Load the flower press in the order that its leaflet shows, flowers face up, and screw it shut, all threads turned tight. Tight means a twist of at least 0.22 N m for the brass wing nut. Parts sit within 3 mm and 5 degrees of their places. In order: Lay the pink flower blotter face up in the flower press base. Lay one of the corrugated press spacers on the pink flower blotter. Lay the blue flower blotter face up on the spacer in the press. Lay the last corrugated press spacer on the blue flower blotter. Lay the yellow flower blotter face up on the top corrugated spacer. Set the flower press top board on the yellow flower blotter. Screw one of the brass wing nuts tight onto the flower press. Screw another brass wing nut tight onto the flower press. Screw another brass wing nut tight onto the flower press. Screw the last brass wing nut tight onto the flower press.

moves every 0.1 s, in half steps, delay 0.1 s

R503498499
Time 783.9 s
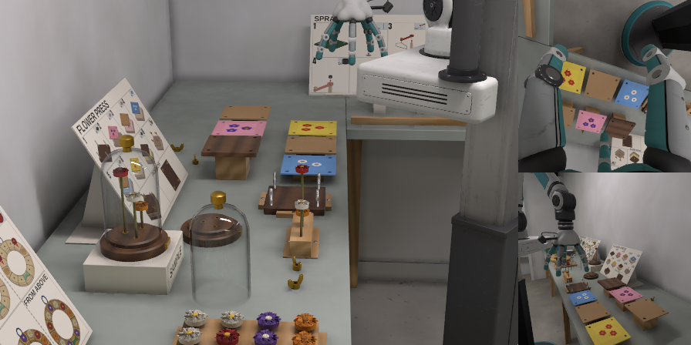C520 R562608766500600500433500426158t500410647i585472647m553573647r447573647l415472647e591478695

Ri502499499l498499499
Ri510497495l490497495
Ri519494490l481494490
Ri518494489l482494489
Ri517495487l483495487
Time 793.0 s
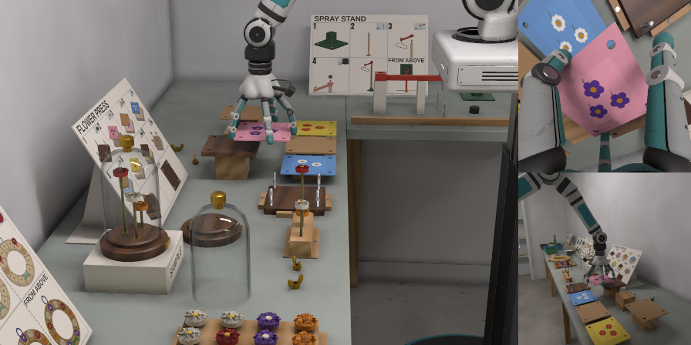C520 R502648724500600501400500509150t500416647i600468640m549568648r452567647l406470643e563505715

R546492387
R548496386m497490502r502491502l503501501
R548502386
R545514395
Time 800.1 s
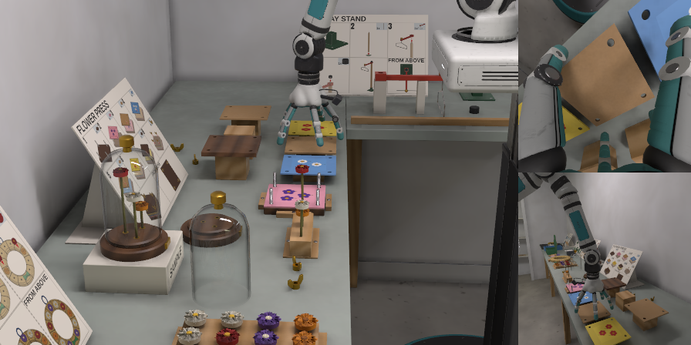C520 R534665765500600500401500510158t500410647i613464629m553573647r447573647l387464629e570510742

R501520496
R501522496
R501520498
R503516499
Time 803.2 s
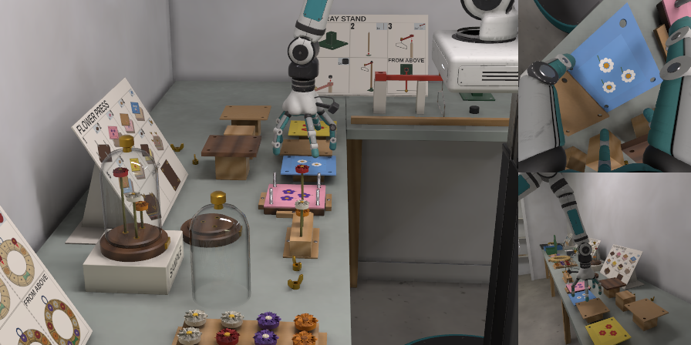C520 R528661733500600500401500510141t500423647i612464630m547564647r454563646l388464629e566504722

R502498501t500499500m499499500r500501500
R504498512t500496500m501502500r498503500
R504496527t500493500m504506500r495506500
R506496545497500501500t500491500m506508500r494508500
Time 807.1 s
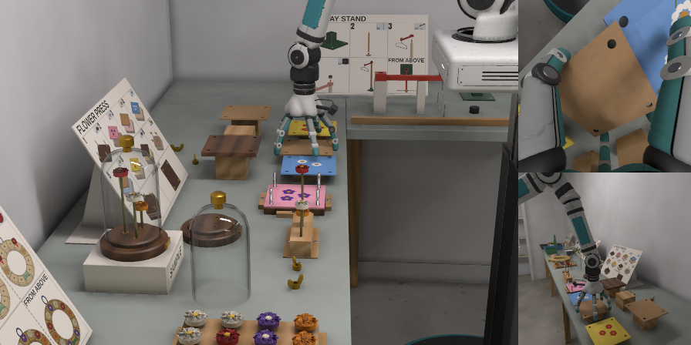C520 R530670758500600497401500511153t500415646i612464629m549568647r451568646l388463629e566514740

Rt500503502i498500502m499498502r502496502l501500501
Rt500508503i495501504m496493503r505492503l503501503
Rt500512503i494502505m493490503r506490503l506502505
Ri494502505m494492503l506502505
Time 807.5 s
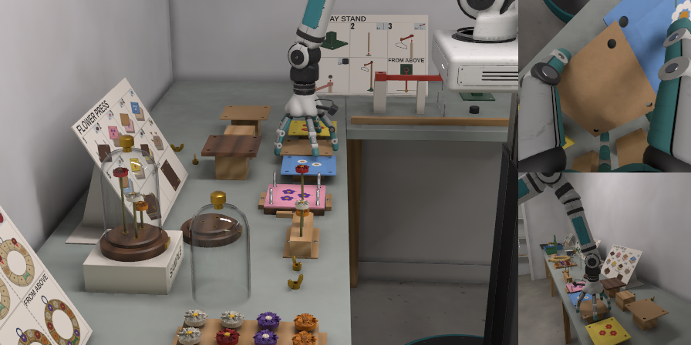C520 R530670758500600497401500511151t500415647i609464632m549568647r452567647l389464631e566514740

Rt500513503i494502505m495491502r506491502l506502505
Ri494502505l506502505
Ri494502504r505491502l506502504
Ri494502504r504491502l506502504
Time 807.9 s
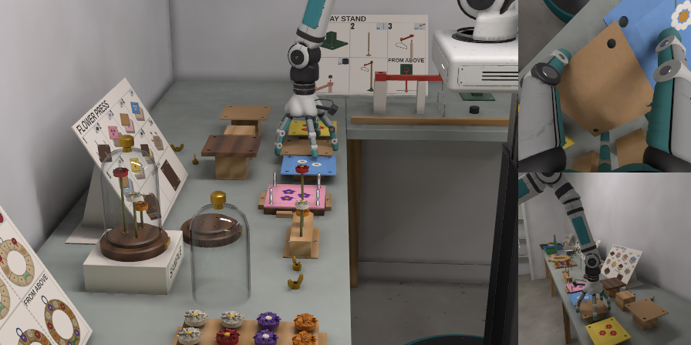C520 R530670758500600497401500511150t500415647i602466638m548567648r453567647l397466637e566514740

R503498499i494502504l506502504
R501490496i493502504m496491502l507502504
R501480492i494502504l507502504
R499474476i495502503m497491502l507502504
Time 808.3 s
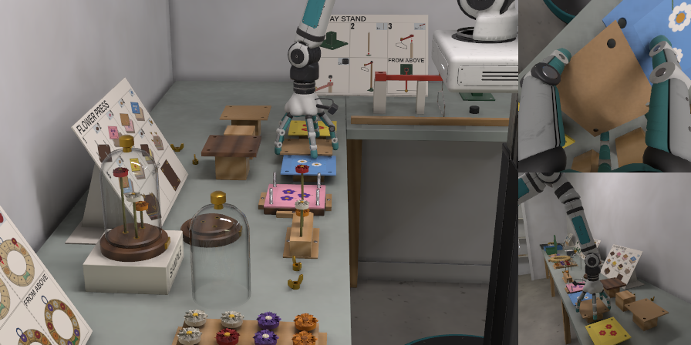C520 R530669757500600497401500511150t500415647i595469642m548567648r452566647l405469642e566513740

R496474454
R490476430502500501500
R488478414r503490502l502501501
R487478401
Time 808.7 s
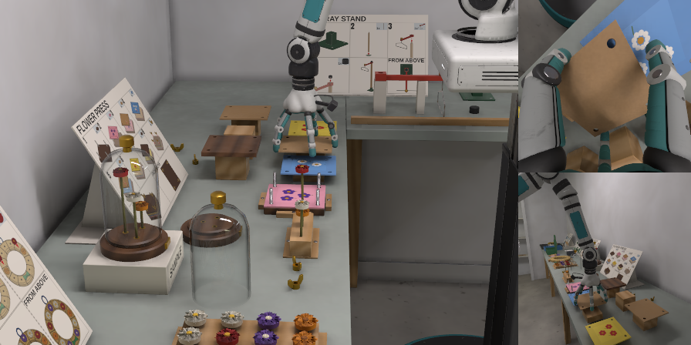C520 R529664746500600498401500511150t500415647i591470645m548567648r452566647l410470645e566508733

R487478394
R486478392500500500500
R486476392
R486476392
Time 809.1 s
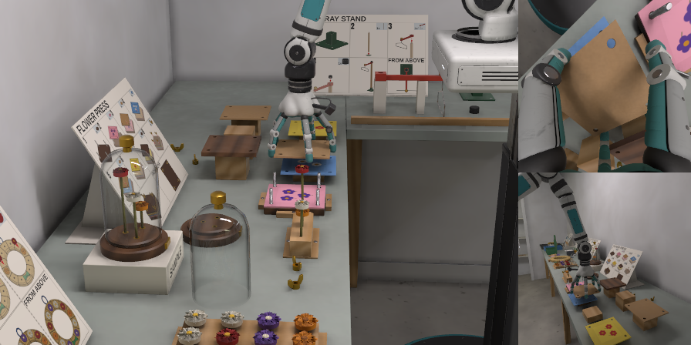C520 R525659722500600499401500511150t500415647i591470645m548567648r452566647l411471645e565503717

R486478392
R486480392500498500500
R485482394
R486490403
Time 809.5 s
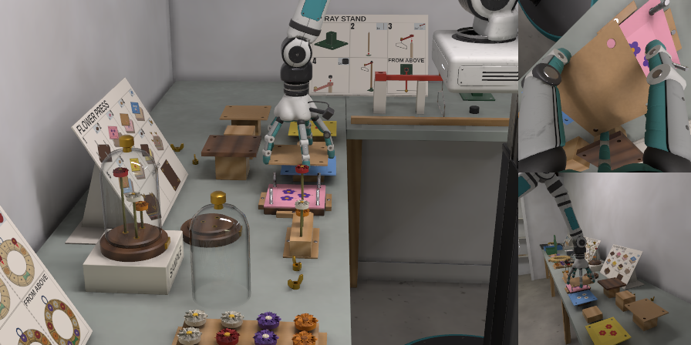C520 R522655698500600500401500510150t500415647i591470645m548567648r452566647l411471645e566500702

R488502414t500514503m498491502r502490502
R493520440
R496534466500500500500
R499532487
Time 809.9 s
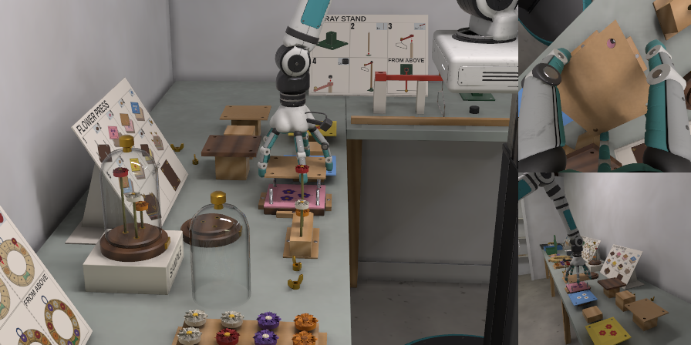C520 R519657681500600500401500510150t500415647i591470645m548567648r452566647l411471645e565503691

R501520498
R503508503
hold
R502498501
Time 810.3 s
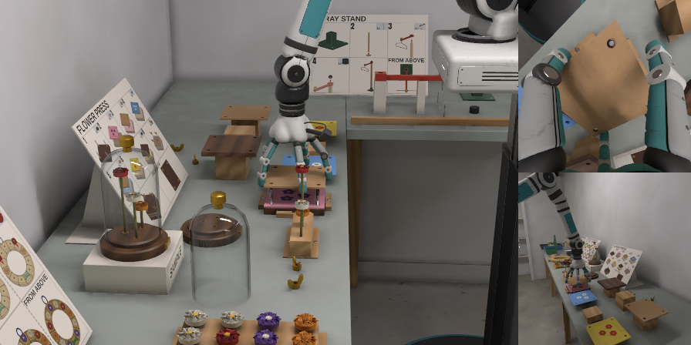C520 R519662680500600500401500510150t500415647i591470645m548567648r452566647l411471645e562507689

Rm499490502
hold
R500502500
R500504500499498502500
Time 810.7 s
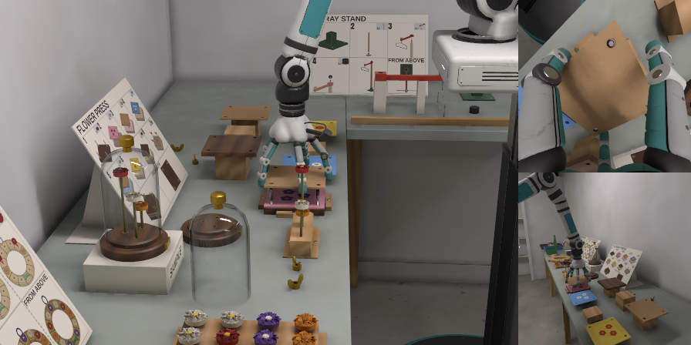C520 R519662680500600500401500510150t500415647i591470645m549566648r452566647l411471645e562507689

R500506500
R502508501
R502510501
R503512503
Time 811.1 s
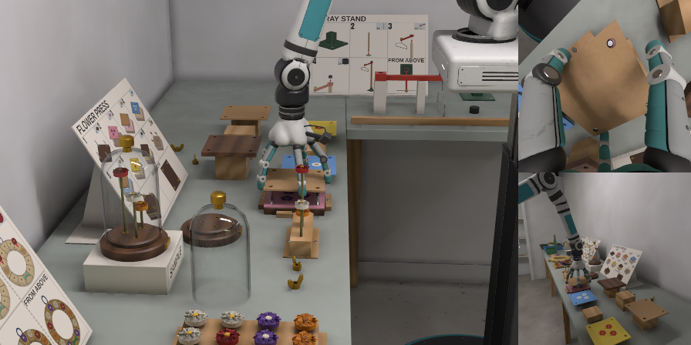C520 R518664679500600500400500509150t500415647i591470645m549566648r452566647l411471645e561508688

R503518503
R502526501
R502530501r501490502
R501528503
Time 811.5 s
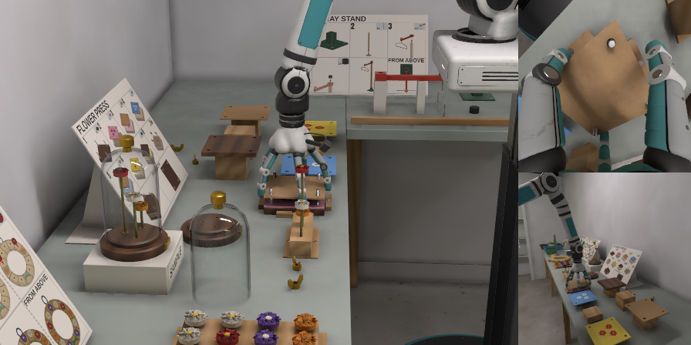C520 R518669679500600500400500509150t500415647i591470645m549566648r452566647l411471645e559512688

R503520503
R504510501
R502504501
hold
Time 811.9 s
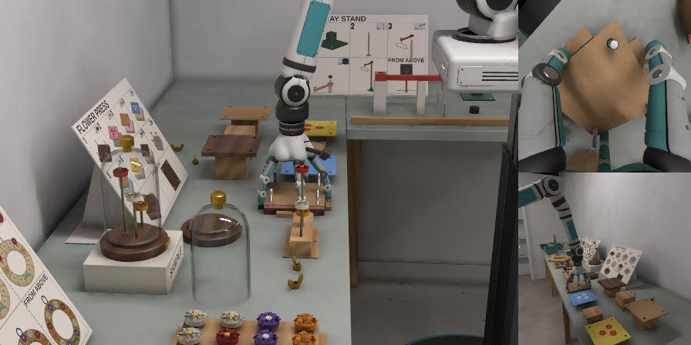C520 R518673680500600500400500509150t500415647i591470645m549566648r452565648l411471645e557515688

hold
R502498501t500511502m499493501r501493501
Rt500504501m500497501r500498501
R501496503t500499500m500501500r500501500
R501492503m501501500r499501500
R503480503
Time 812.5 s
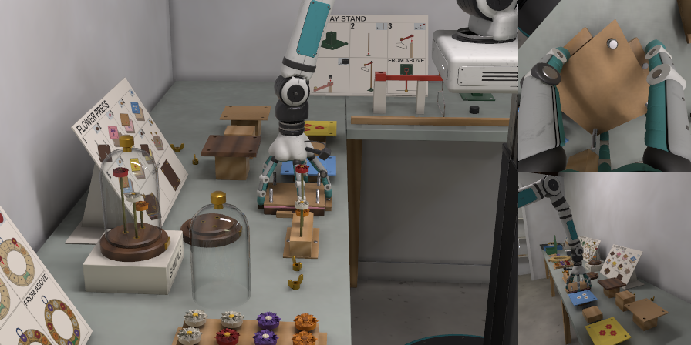C520 R518672680500600500400500509153t500413647i591470645m549567647r452567647l411471645e557515688

R504466506t500500501m501501500r499501500
R507452520t500499500m502502500r498502500
R510444540t500499500
R520450572t500499500i507498496m502502500r497503500l492497496
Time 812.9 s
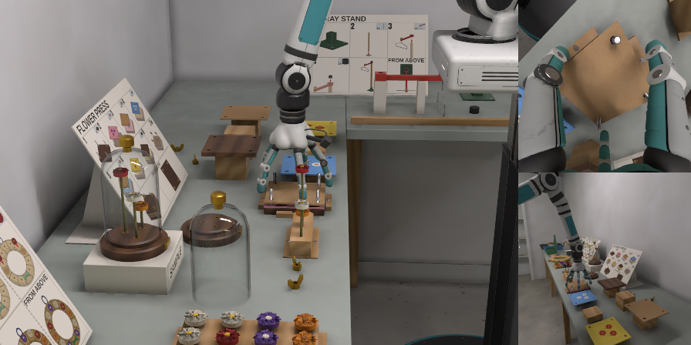C520 R519664682499600500400499509157t500412647i591470645m551569647r450569647l411471645e560510689

R527460598t500499500i512496492m502502500r498503500l485495491
R528472616t500499500i513496492l485495491
R531482621t500499500i512496491m501501500l487496491
R529494614i510497492r500501500l490497492
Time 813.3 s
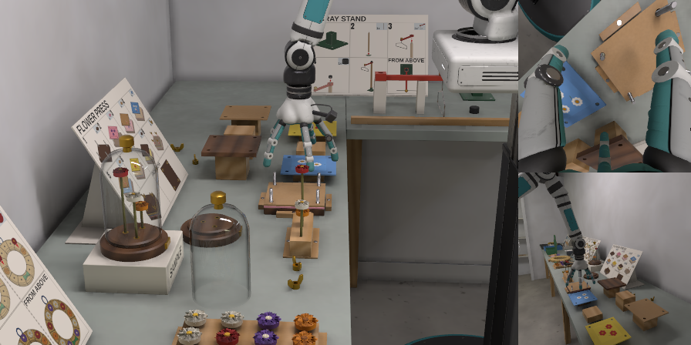C520 R524657704499600499400499509158t500411647i604466637m553572647r447572647l396466637e565501702

R526506600i504499496
R520524572i507498494l496499496
R513538546
R507536522503498499500l498499498
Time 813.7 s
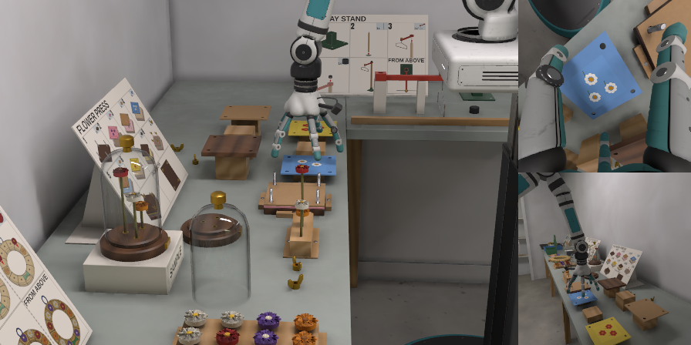C520 R529660723499600499400499509158t500410647i609465633m553572647r447573647l389464631e566501716

R502524505i503499497l496499496
R502510501l497499497
hold
Rl498499498
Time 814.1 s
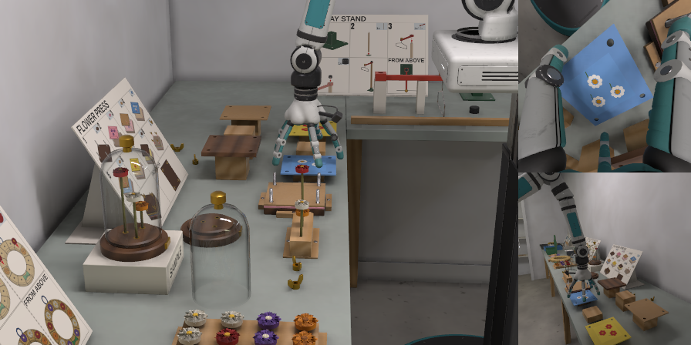C520 R529665725500600500400500508158t500410647i612464630m553572647r447573647l389464631e563506718

hold
R502500501
R503510499l499500499
R503518499500502500500
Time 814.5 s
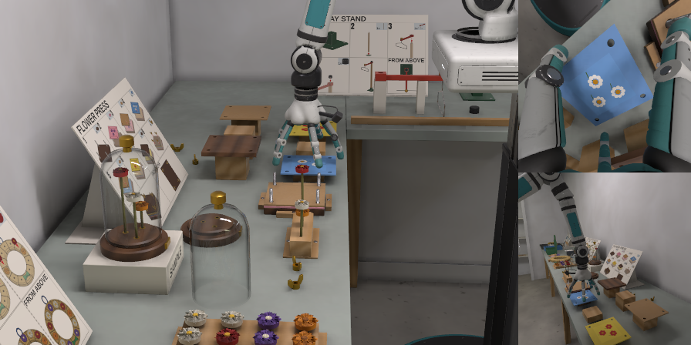C520 R529665725500600500400500508158t500410647i611464631m553572647r447573647l387463629e563506718

R502522501
R502522501
R502516501
R502508501
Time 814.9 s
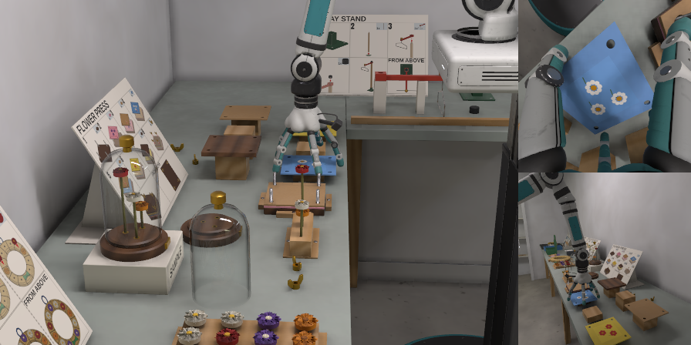C520 R530670725500600500400500509158t500410647i611464631m553572647r447573647l388464630e560510718

hold
R502500501
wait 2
Rt500501500m499499500r501498500
Rt500505500m497496500r503496500
Rt500508499m495494499r505493499
Rt500510499m494492499r506492499
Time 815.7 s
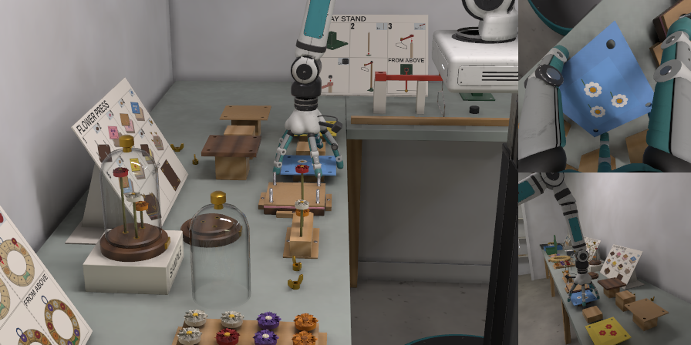C520 R530671725500600500400500509158t500412647i611464631m552570647r449571647l388464631e560511718

Rt500501501i501500499m500500501r500500501l499500499
Rt500506504i499500501m498497503r501498503l502500501
Rt500511504i495501504m496493504r504493504l505501504
Ri493502506l506502505
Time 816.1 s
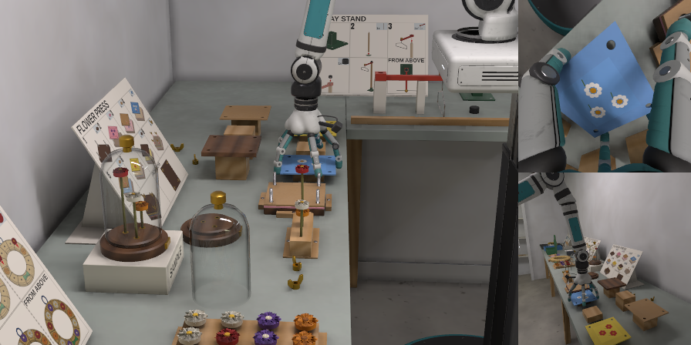C520 R530671725500600500400500509154t500415647i611464631m550569647r450569647l390464632e560511718

R502496501t500511502i493502505m495491502r505491502l505502504
R502488501t500511502i494502505l503501502
R502478501i494502504m496491502l502500501
R503464499t500512502i494502504r503492502
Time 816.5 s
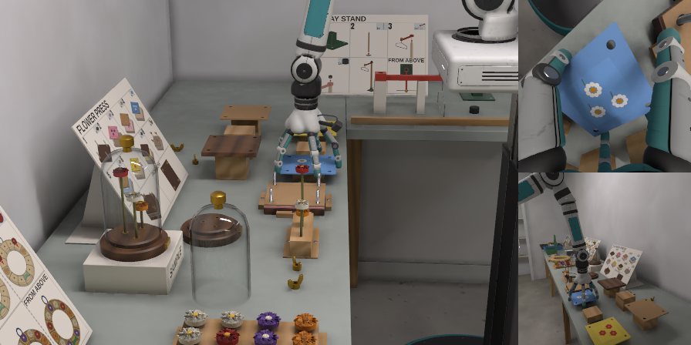C520 R529670725500600500400500509151t500416647i603466638m548567648r452567648l400468640e560510718

R500450494i498501502
R496442473
R490444449
R483462423
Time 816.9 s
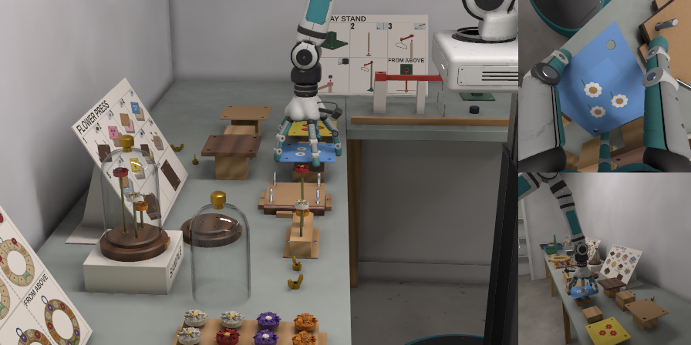C520 R529660722500600500400500509151t500416647i596469642m548567648r452567648l404468642e565502715

R478484406m498491502l496499498
R477502399498502499500
R479510400
R479512409
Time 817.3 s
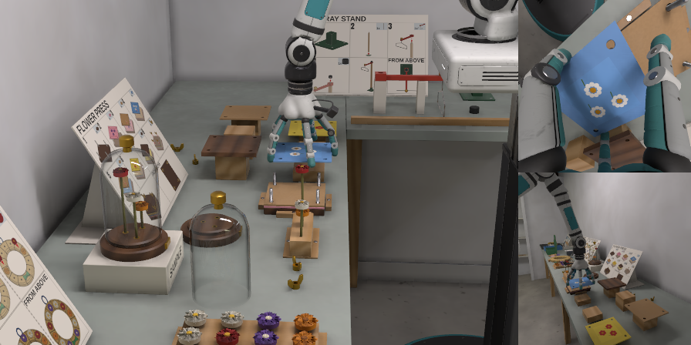C520 R524656702500600501400500510151t500416647i598468641m549567648r452567648l402468641e566500703

R484512419r502492502l501501501
R486512435
R489512451
R494512470l499500499
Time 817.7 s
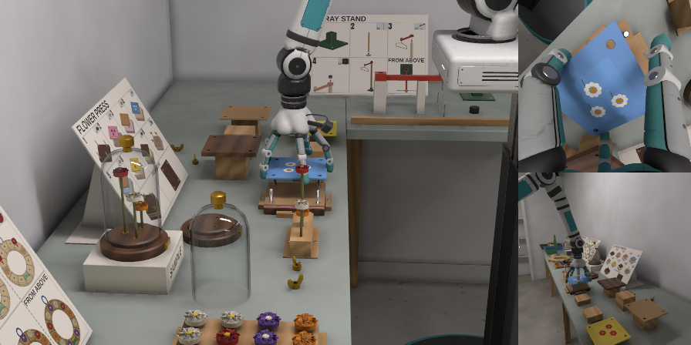C520 R520659684500600501401500510151t500416647i598468641m549567648r452567648l401468641e564504691

R499510487
R499506497
R500500500
R502498501499500502500
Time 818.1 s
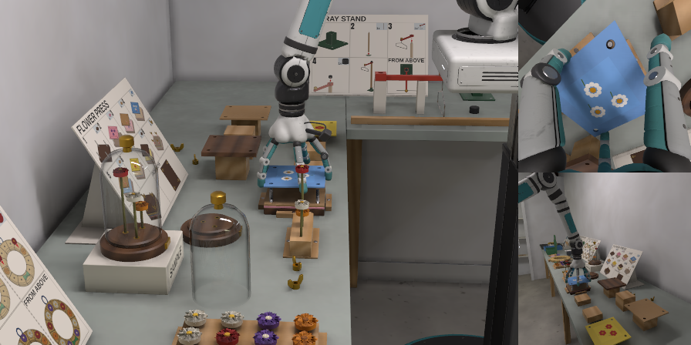C520 R519662679500600500401500510151t500416647i598468641m549567648r452567648l404469643e562507689

hold
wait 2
Rt500513503m498491502r501491502
R503498503
R502498505
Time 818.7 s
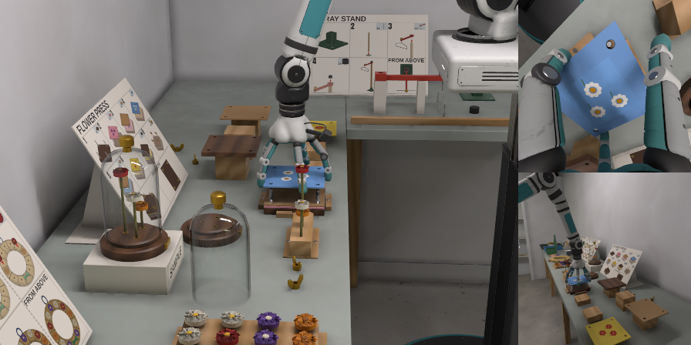C520 R519662679500600500401500510151t500416647i598468641m549567648r451567648l405469643e562507689

hold
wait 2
R502500501
R502504501
R502506501
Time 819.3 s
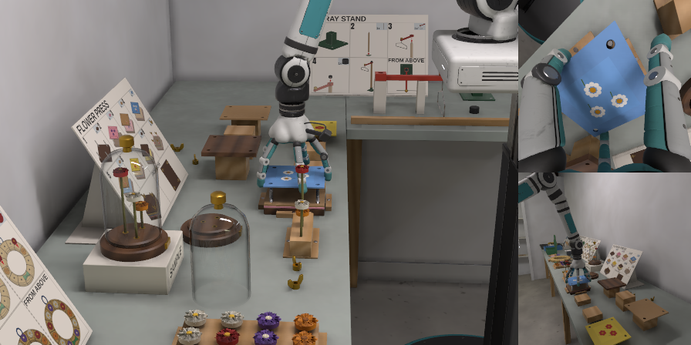C520 R519662680500600500401500510151t500416647i598468641m549567648r451567648l405469643e562507689

R504508501
R504510501
R501510503
R501516503m499491502
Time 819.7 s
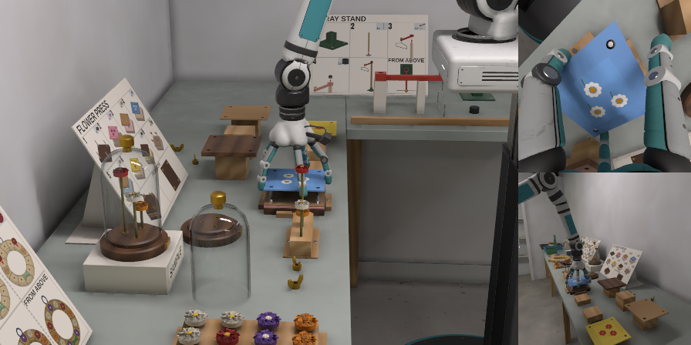C520 R519664680500600500401500510151t500416647i598468641m549567648r451567648l405469643e561509688

R502524501
R504526501
R502524501
R501518503
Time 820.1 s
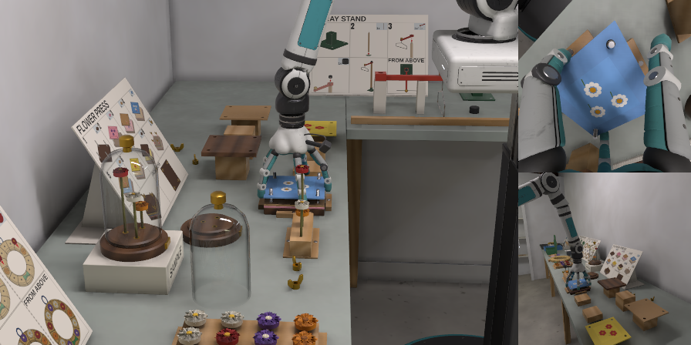C520 R519669679500600500401500510151t500416647i598468641m549567648r451567648l405469643e558512688

R501510503
hold
hold
Rt500510502i501499499m499493501r501494501l497499498
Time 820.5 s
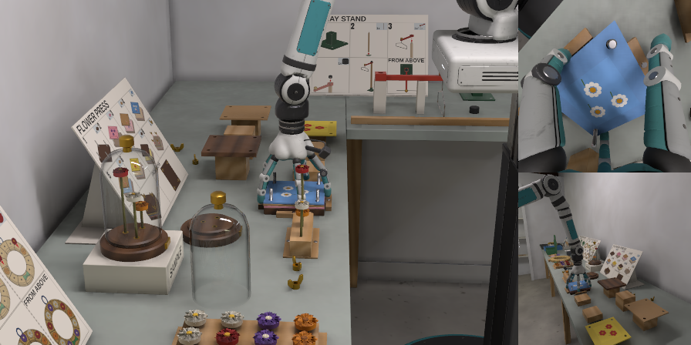C520 R518672680500600500401500510151t500416647i598468642m549567648r451567648l405469643e557515688

R504498501t500503501i501500500m500498501r500498501l499500499
R504496501t500499500m500501500r500501500l499500500
R504492501
R502482501m501500500r499500500l498499499
R501466503t500500501i499500501m501501500r499501500
R500446504t500498501i502499499m502502500r498502500l497499498
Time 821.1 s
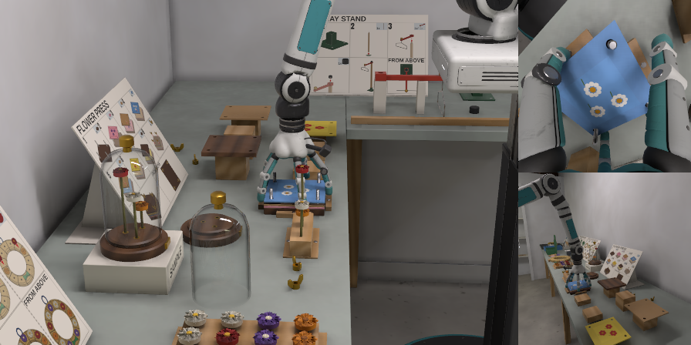C520 R519670679500600500401500510154t500413647i598468641m550568648r451568648l404469643e558513688

R498432510
R490422532t500498500i505498496m501501500r499501500l493498495
R478420558t500499499i506498496m501502499r499502499l491497493
R465438585i510497491r499502499l488496490
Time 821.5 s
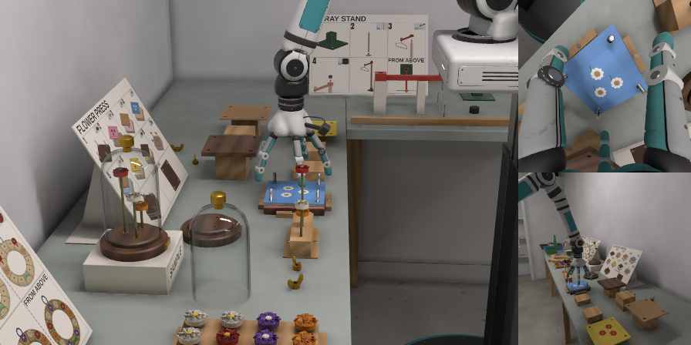C520 R517656683499600500401499510158t500411647i600468640m552570648r449570648l403469642e565503691

R457460601i509497493r499502499l489496491
R453480611t500499500i508497493l492497494
R453492612r499501500
R454500613l496499497
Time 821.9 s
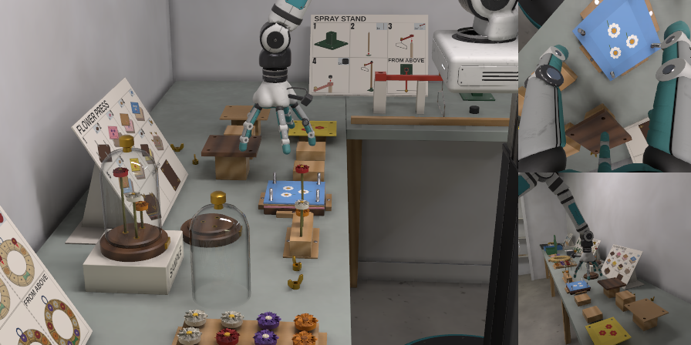C520 R508647703500600499401500510158t500410647i610464632m552572647r448572647l394466636e566500704

R458504615i502500498l495498495
R462504616i501500499
R466504617
R469504619l497499498
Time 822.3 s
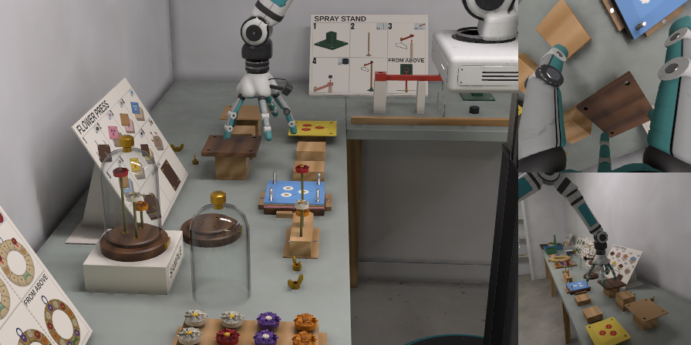C520 R498647728500600499400500510158t500410647i612464630m552572647r447573647l391464632e563506717

R473504620
R478504620l497499497
R484504620
R488504622
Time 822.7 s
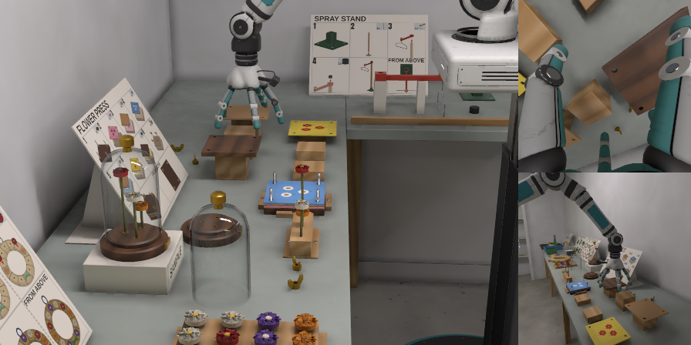C520 R491649755500600499400500510158t500410647i612464629m552572647r447573647l389464630e560515730

R490504620
R494504622
R496504621
R496504610
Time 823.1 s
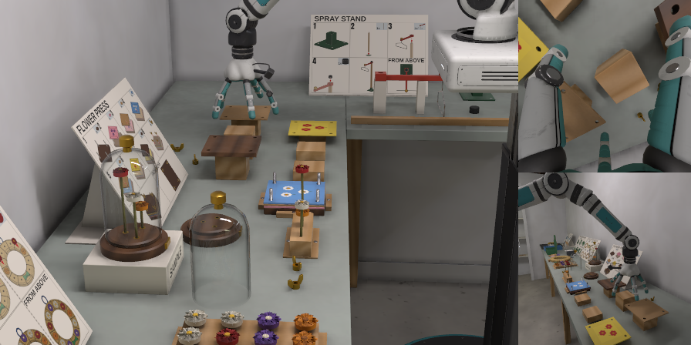C520 R489650782500600499400500510158t500410647i612464629m552572647r447573647l388463629e560526743

R497504597
R499504581
R500506562
R499508536
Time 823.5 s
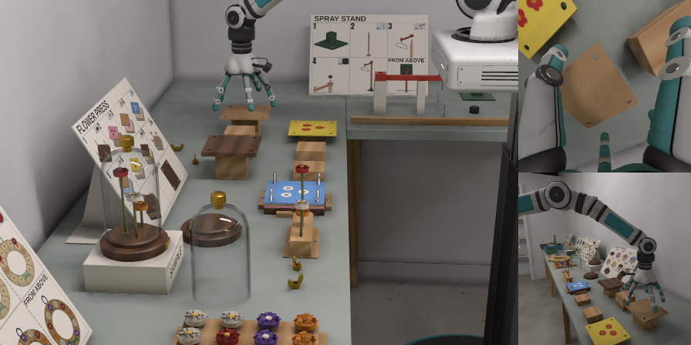C520 R488651804500600499401500510158t500410647i612464629m552572647r447573647l388463629e561540753

R502510518
R500506506
hold
hold
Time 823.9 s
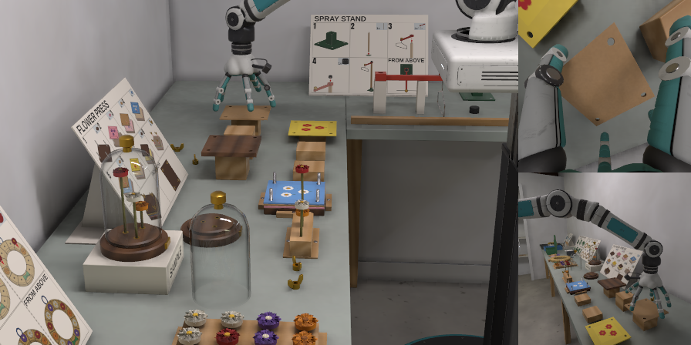C520 R488654810500600499401500510158t500410647i612464629m552572647r447573647l388463629e562547755

R503496497
hold
hold
hold
